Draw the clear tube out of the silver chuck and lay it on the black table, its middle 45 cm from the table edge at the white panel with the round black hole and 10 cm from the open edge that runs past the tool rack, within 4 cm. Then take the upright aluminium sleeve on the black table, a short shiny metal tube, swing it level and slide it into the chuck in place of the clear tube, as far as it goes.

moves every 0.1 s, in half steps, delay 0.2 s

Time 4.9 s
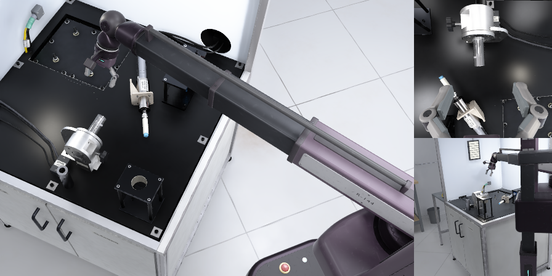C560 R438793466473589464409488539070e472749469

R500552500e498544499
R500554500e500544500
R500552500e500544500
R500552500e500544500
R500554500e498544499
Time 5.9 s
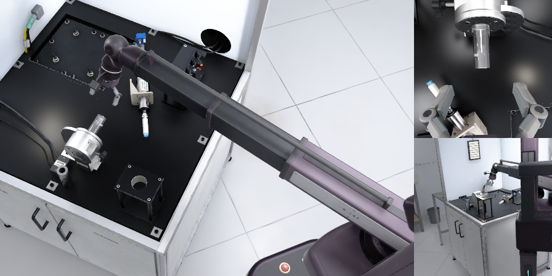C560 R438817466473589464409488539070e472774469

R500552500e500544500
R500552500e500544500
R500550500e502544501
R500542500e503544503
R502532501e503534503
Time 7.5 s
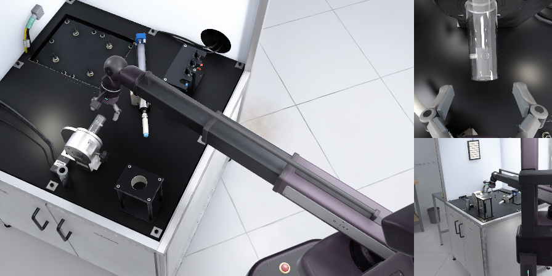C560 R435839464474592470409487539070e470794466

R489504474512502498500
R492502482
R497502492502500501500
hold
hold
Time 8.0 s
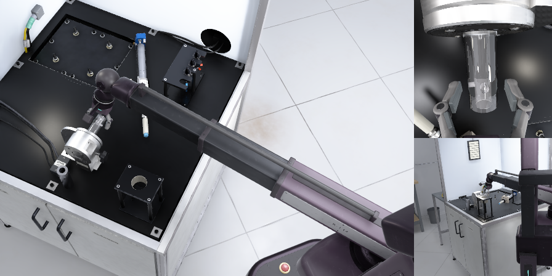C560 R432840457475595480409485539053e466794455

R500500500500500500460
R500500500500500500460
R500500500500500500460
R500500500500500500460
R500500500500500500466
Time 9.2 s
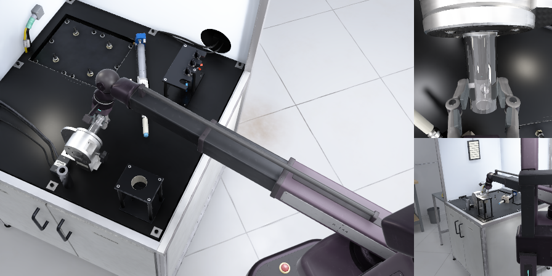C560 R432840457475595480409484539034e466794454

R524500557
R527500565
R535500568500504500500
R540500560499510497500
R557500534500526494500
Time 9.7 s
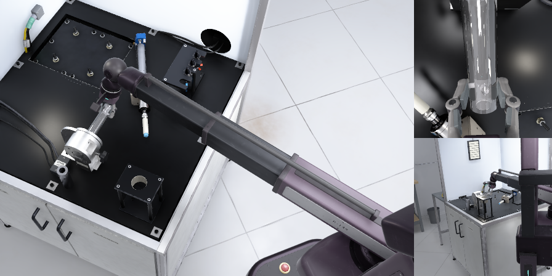C560 R437840470475595480409485539034e470794464

R575502507499544491500
R590502476497560490500
R597504458497570492500
R602504451497574492500
R601502453496576494500
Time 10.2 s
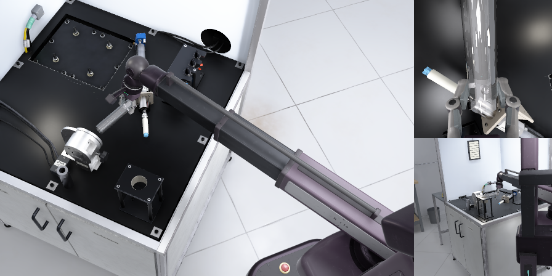C560 R453841474476596487425490565034e486794466

R600500452495576496500
R598500451496574498500
R600498452496576500500
R600498452497576503500
R594498454496572505500
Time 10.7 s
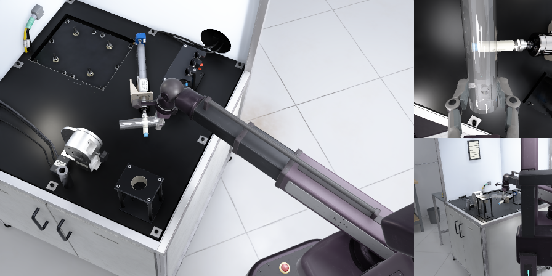C560 R481841461475597501486495599034e514794446

R587498458496566505500
R564498470498548506500
R543500481498532504500
R518500492499516502500
hold
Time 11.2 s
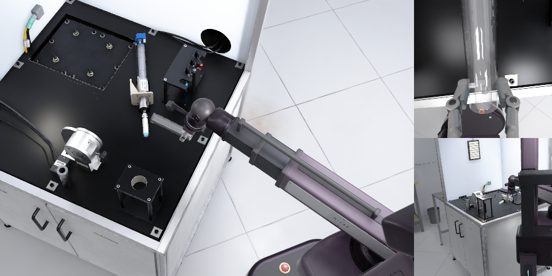C560 R506841449476596514548500588034e537794429

hold
hold
R501500498
R501508498e501508498
R502522501e502522501
R499538502e500536500
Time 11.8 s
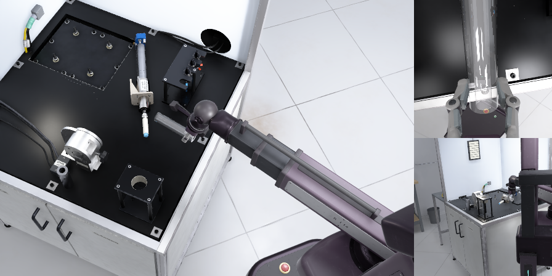C560 R507841449476596514552500585034e539794427

R500550500e497544501
R500560500e495546502
R500556500e497544501
R500554500e500542500
R500554500e501542498
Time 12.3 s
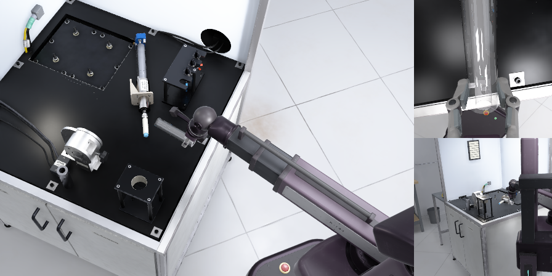C560 R507851449477596514552500585034e539804427

R500556500e500544500
R500552500e503544499
R500540500e505542498
hold
hold
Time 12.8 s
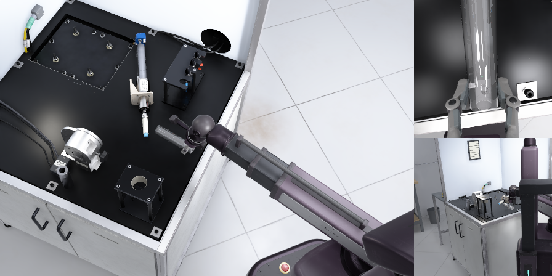C560 R507863449477596514552500585034e539816427

hold
R500500500
hold
R500500500500500500520
hold
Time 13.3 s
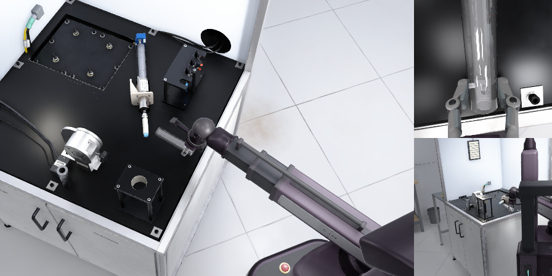C560 R507866449476596514552500585034e539819427

hold
hold
hold
hold
hold
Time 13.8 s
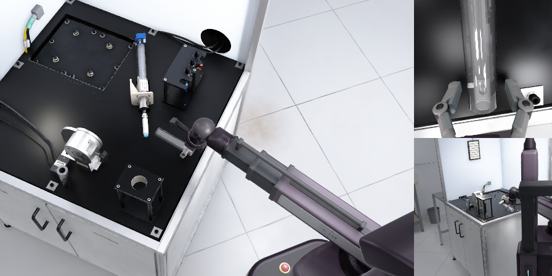C560 R507866449476596514552500585054e539819427

hold
R503494499504500506500
R503490499511500515500
R507480494519498527500
R507468488527496535500
R502460473537490530500
R496458453546486519500
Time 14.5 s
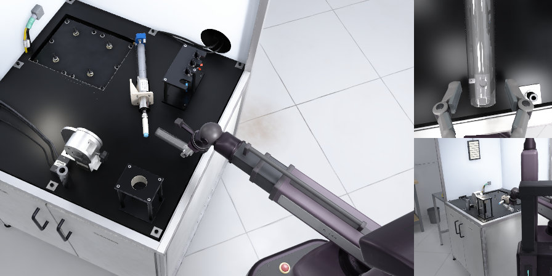C560 R508863448462590524551499586054e545819423

R487462432550480503500
R483468415552478489500
R477478402548478479500
R476486395542478472500
R476494391535480467500
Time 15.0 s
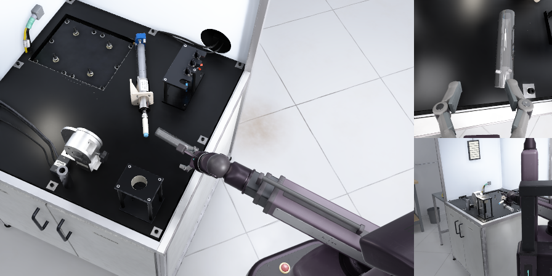C560 R505853431451571551536463586054e553819398

R479500388529482462500
R481504384523482460500
R481506382518482456500
R479508381516484455500
R472508385513484453500
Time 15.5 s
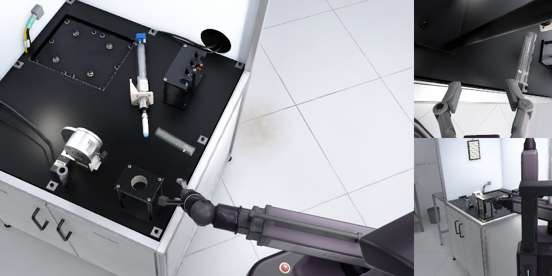C560 R500852403462568563507434575054e544819368

R457508394512482451500
R441506407510480450500
R421506435507480451500
R402504464505478452500
R388502493506476455500
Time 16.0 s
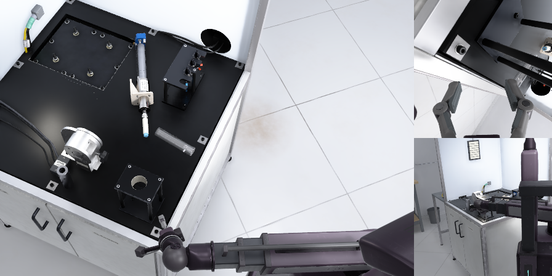C560 R490854373481571568464430562054e525819341

R383498517506476459500
R382498534504476463500
R384496545506476466500
R390492552507476466500
R392492557507474468500
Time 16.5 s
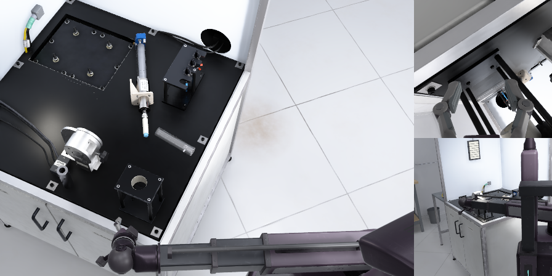C560 R461854372495571570427449546054e488819339

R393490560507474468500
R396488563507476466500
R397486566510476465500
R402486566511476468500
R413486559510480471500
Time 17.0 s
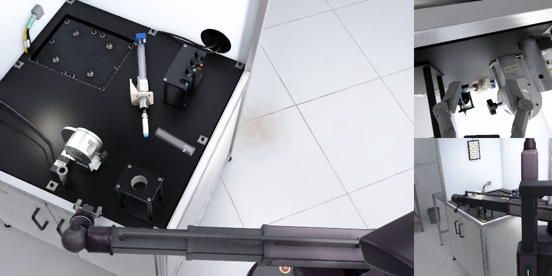C560 R428851389501566575405478522054e456819351

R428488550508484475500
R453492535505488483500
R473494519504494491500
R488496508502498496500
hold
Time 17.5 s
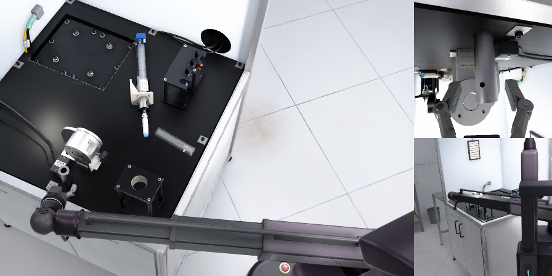C560 R409848403504560580400499506054e433819362

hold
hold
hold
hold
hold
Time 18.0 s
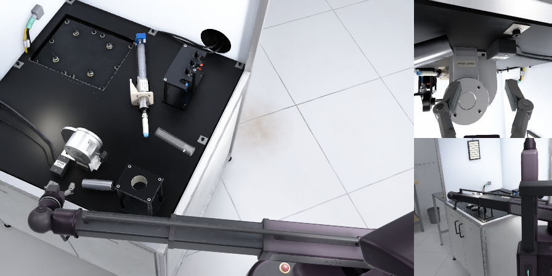C560 R408848403504560580400500505054e431819363

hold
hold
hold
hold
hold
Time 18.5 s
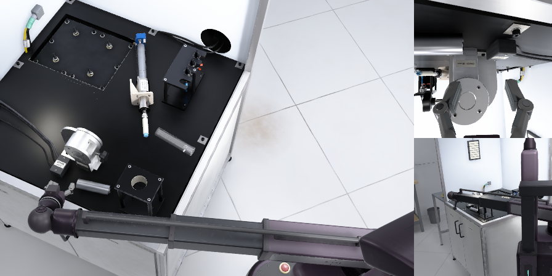C560 R408848403504560580400500505054e431819363

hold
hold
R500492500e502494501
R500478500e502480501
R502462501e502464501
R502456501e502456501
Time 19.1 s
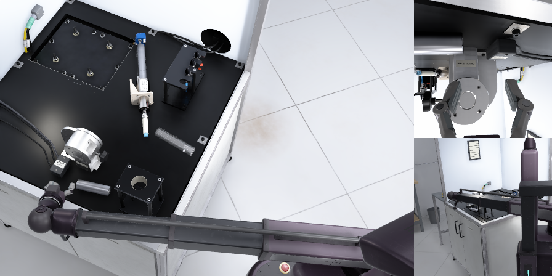C560 R408848403504560580400500505054e431818363

R500458500e500460500
R500470500e500472500
R500486500
hold
hold
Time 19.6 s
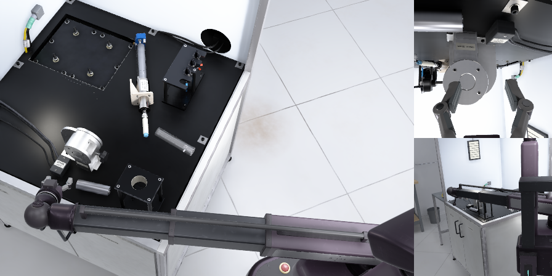C560 R408838403504560580400500505054e431808363

hold
R500498500500500500503
R503504503498506506500
R507510505493514512500
R514520508485524520500
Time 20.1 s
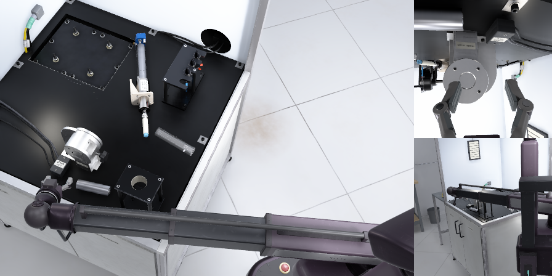C560 R408838403504560580400499506055e431808363

R521528511480536527500
R527532513478546532500
R527534513477550536500
R526532511477552536500
R526530511477554534500
